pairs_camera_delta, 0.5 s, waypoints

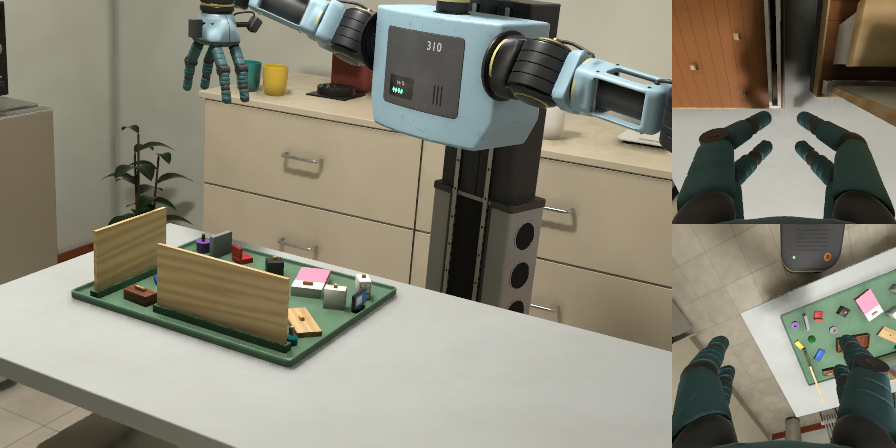R -215 -240 1628, -6 95 31, 63 28 -72, 112, tips 19 -66 131, 19 66 131, -19 66 131, -19 -66 131. L 469 203 1134, -6 95 31, -49 24 -84, 26, tips 19 21 131, 19 -21 131, -19 -21 131, -19 21 131. Base. Camera 577, 6 -95 -31

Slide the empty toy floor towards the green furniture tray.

R: position x=+0 y=+0 z=+0 rotation rx=-0.1 ry=+0.0 rz=+0.0 | L: position x=+30 y=+4 z=+2 rotation rx=-2.9 ry=-0.8 rz=+1.9 grip=+1 thumb thumb_x=+0 thumb_y=+0 thumb_z=+0 index index_x=+0 index_y=+0 index_z=+0 middle middle_x=+0 middle_y=+0 middle_z=+0 ring ring_x=+0 ring_y=+0 ring_z=+0 | base forward=+0 left=+0 turn_left=+0.0
